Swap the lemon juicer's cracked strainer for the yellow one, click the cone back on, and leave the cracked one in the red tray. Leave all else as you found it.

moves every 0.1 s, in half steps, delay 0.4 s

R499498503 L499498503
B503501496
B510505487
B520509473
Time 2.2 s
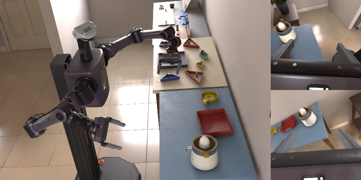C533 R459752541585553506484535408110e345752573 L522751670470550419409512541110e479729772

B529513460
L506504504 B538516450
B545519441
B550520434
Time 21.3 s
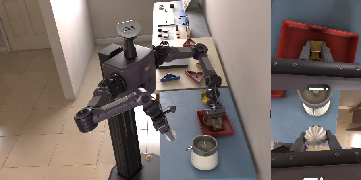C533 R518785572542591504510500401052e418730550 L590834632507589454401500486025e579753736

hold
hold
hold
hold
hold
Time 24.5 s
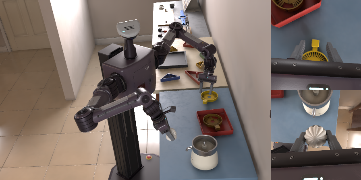C533 R518785572542591504510500400052e418730550 L584816703479591464413500549054e544727774

L495554497499500498500
L496552499
L498544501
L497536499
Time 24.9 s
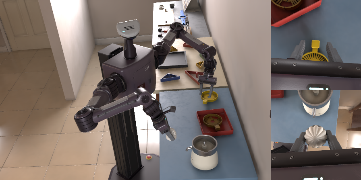C533 R518785572542591504510500400052e418730550 L583821703479591464413499549054e546727774

L498528501
L498514501
hold
hold
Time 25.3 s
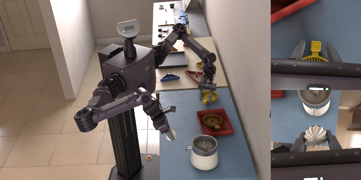C533 R518785572542591504510500400052e418730550 L583833703480591464413500549054e550729771

L496498501500498500460
L498498501500498500460
L498498501500500500460
hold
L497500499500500500460
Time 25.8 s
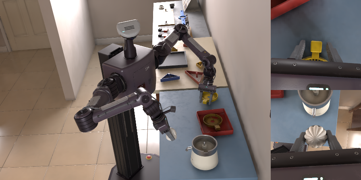C533 R518785572542591504510500400052e418730550 L583835703480591464413500549054e551730771

L497500499500500500470
hold
hold
hold
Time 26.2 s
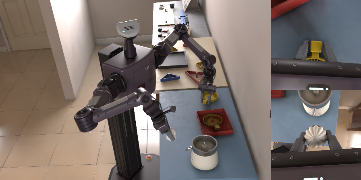C533 R518785572542591504510500400052e418730550 L583835703480591464413500549025e551730771

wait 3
L498478501
L497456497
L494436477500498500500
L489428455500496500500
L485438431500494500500
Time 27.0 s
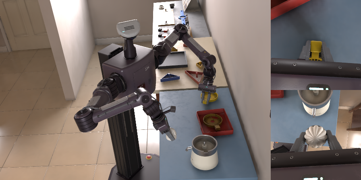C533 R518785572542591504510500400052e418730550 L583835702480591464413500549025e551730771

L483454411500494500500
L483468400500494500500
L483476398500492500500
L481480399499490498500
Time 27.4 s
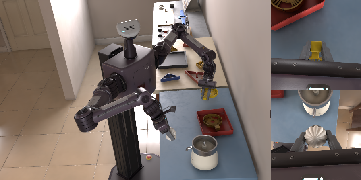C533 R518785572542591504510500400052e418730550 L582823698481591464412500547025e548728772

L479480399497492499500
L479478399498492501500
L481478399500492500500e565530423
L483480398500492500500
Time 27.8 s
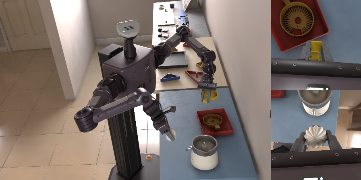C533 R518785572542591504510500400052e418730550 L579815677482591463409499542025e558734767

L483478398499492498500
L479480399499490498500
L480478401500490500500
L482478401500492500500
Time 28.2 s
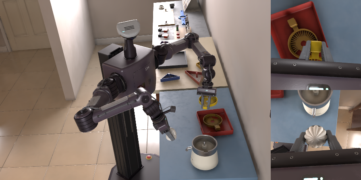C533 R518785572542591504510500400052e418730550 L575811654485591462407500536025e571741753

L481478399500492500500e527500392
L479480399500492500500e520480396
L482478401499492498500e511476395
L482478403497492499500
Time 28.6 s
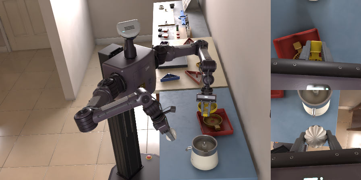C533 R518785572542591504510500400052e418730550 L571806629488591461404500529025e583747726

L482478401498492501500e494478394
L482478401500492500500e487464397
L482478403499490498500
L482478403499490498500
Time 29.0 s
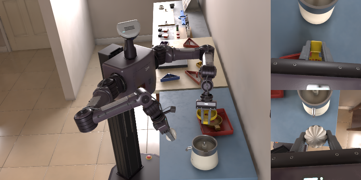C533 R518785571542591504510500400052e418730550 L567802609490591461403500524025e586743709

L482480403497492499500
L482478403498492501500
L483482405500492500500
L484488408499492498500
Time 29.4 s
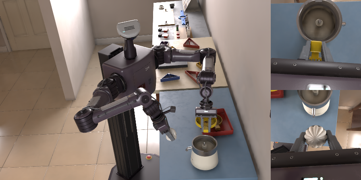C533 R518785571542591504510500400052e418730550 L563798587493591460402500518025e583737687

L485498418497492499500
L490514444
L497524473
L502518493498498501500
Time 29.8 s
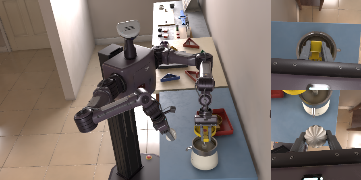C533 R517785571542591504510500400052e418730550 L559794562496592460401500511025e569732660

hold
L499498504500500500500
hold
hold
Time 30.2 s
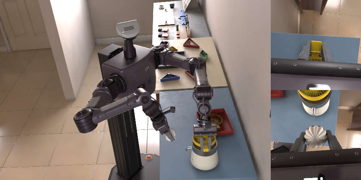C533 R517785571542591504510500400052e418730550 L557797551497591459400500508025e563733653

hold
hold
L500498506
L501500508
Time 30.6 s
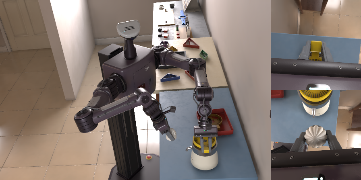C533 R517785571542591504510500401052e418730550 L557797550497591459400500507025e562733653

hold
L499498504
hold
hold
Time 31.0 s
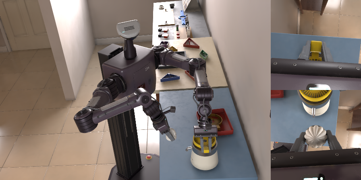C533 R517785571542591504510500400052e418730550 L558797551497591459400500507025e563733653

L499510504
L499522504
L499526504
L499524504
L500526506
L499524504
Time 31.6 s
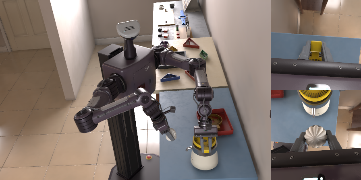C533 R517785571542591504510500400052e418730550 L558798551497591459400500507025e563734654

L499512503
hold
hold
hold
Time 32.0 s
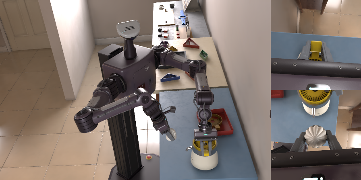C533 R517785571542591504510500400052e418730550 L558805551497591459400500507025e563737654

hold
hold
hold
L497498503500500500525
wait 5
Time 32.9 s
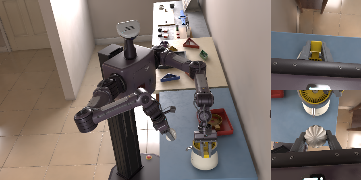C533 R517785571542591504510500400052e418730550 L558806551497591459400500507025e563738654

hold
hold
L501478504
R503498503 L503454508
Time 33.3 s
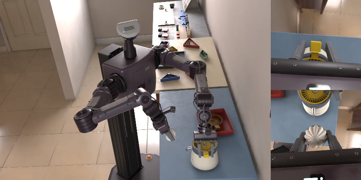C533 R517785571542591504510500400052e418730550 L557806551497591459400500507050e563738653

R516500505 L511432520500498500500
R534504506 L522424535500496500500
R559506508500502500500e561492488 L541438558500492500500
R578508508500504500500e581486490 L556462578500490500500
R589510508497504499500 L563478587499490503500
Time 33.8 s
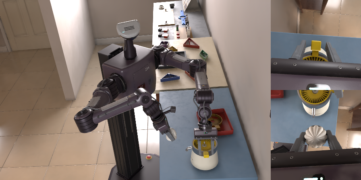C533 R519785571542591504510500400052e420730549 L558798552497591459400500507050e564734655

R594512509497504499500 L563484589499490503500e547494577
R590512510499504498500 L561486587500490500500e538472582
R585514508499504498500 L559488588500490500500e530466585
R578522506 L560488590500488500500
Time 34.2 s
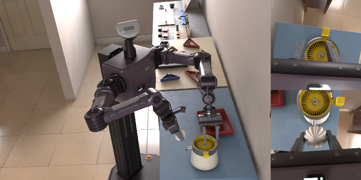C533 R532787572542591504508500400052e431728548 L568788565500591459400500501050e572731664

R567528505500502500500 L561486589500488500500
R544530504500502500500 L560488585500490500500e513488576
R520528504499502498500 L556490578500492500500e507484571
R504516501 L542490562500492500500e503492554
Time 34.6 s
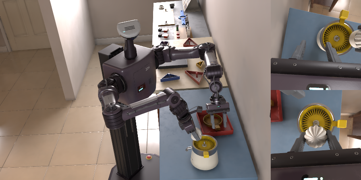C533 R552791574542591502506500400052e451727549 L582786584503591458400500493050e582726684

R498504501 L525492542500494500500
L511496521
hold
R497498499
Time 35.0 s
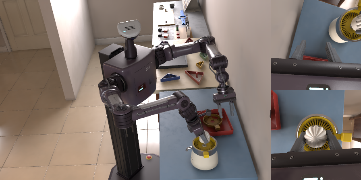C533 R561797574542591502504500400052e461729551 L595784601506591458401500485050e585724703

hold
hold
hold
L496498499
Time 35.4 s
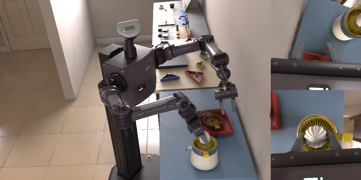C533 R561798574543590502504500400052e461730551 L597783605507591458401499484050e585724708

R496498501
hold
L498498501
hold
hold
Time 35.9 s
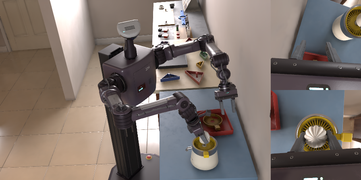C533 R561797574543590502504500400052e461730551 L597783605507591458401500484050e585724708

R498508501
R498518501501500502500
R496522501
R496518501
R496510501
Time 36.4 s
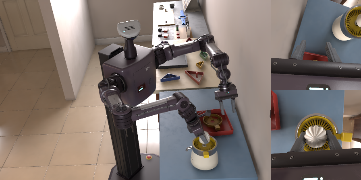C533 R561798574543590502504500400052e461730551 L597783605507591458401500483050e585724708

hold
hold
R498498501
R498500501
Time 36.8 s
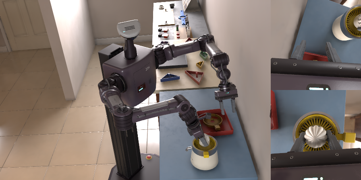C533 R561802574542591502504500400052e461732551 L597783605507591458401500483050e585724708

R498510501
R498522501
R498526501
R498522501
R498524501
R498532501
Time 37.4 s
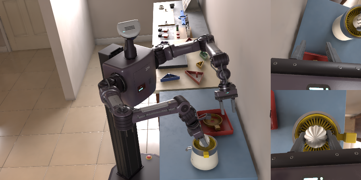C533 R561803574542591502504500400052e461732551 L597783605507591458401500483050e585724708

R496538501
R496542501
hold
hold
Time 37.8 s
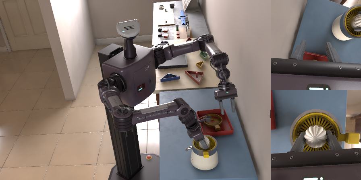C533 R561806574543590502504500400052e461734551 L597783605507591458401500484050e585724708

R496534501
R496524501
R496516501
R497508503
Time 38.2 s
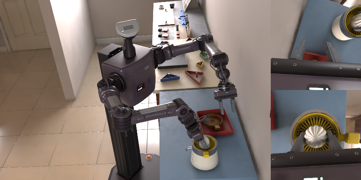C533 R561806574544590501504500400052e461735550 L597783605507591458401500483050e585724707

R497506503
hold
hold
hold
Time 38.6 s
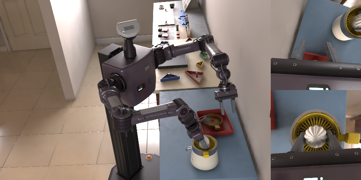C533 R561806574543590502504500400052e460734550 L597783605507591458401500483050e585724707

R499498503
R499492503
R499490503
hold
hold
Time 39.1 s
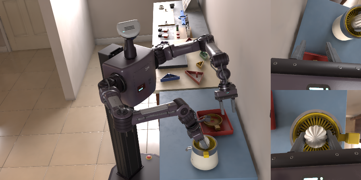C533 R561806574543590502504500400052e461734550 L597783605507591458401500484050e585724708

R499492503500500500526
R499494503
hold
hold
hold
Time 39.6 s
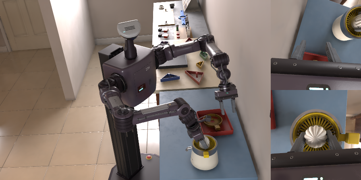C533 R561806574542591502505500400052e461734551 L597783605507591458401500484050e585724708

R496500499
R496482499
R496458501
R494434502
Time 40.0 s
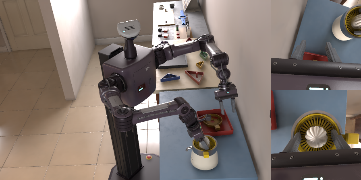C533 R561805574542591502505500400078e461734551 L597783605507591458401500483050e585724708

R489420497
R465424484
R438440472e444476489
R418458464e424484487
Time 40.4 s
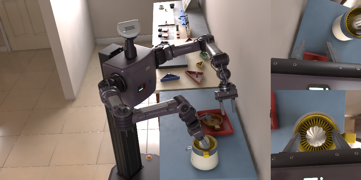C533 R560799574542591502505500400078e460730551 L597783605507591458401500484050e585724708

R411472460e410486490
R411482462e410488496
R417488467e420496501
R437490475
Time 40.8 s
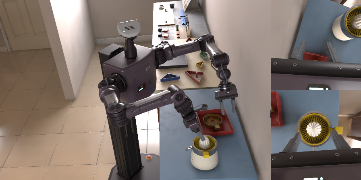C533 R553785571542591502504500400078e453725549 L597783605506591458401499483050e585724708

R458494482
R480496492
R494498500
hold
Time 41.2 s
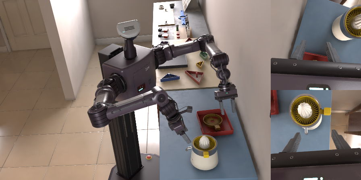C533 R535781562542591502504500400078e433723548 L597783605507591458401500484050e585724708

hold
hold
hold
hold
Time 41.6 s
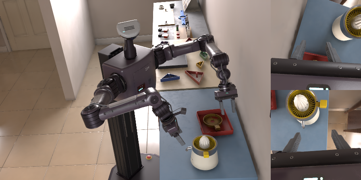C533 R529780560542591502505500400078e427724549 L597783605507591458401500483050e585724708

R500500500
hold
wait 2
R499498503
hold
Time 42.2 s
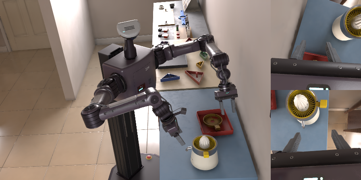C533 R529780559542591502505500400078e427724549 L597783605507591458401500483050e585724708

hold
hold
hold
hold
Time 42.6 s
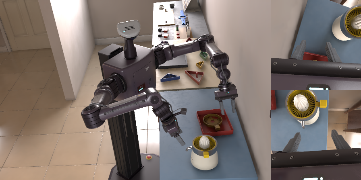C533 R529780559542591502504500400078e427724549 L597783605507591458401500483050e585724708

hold
hold
hold
hold
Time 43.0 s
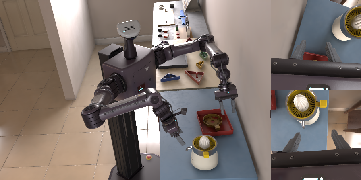C533 R529780559542591502504500400078e427724549 L597783605507591458401500483050e585724708

done
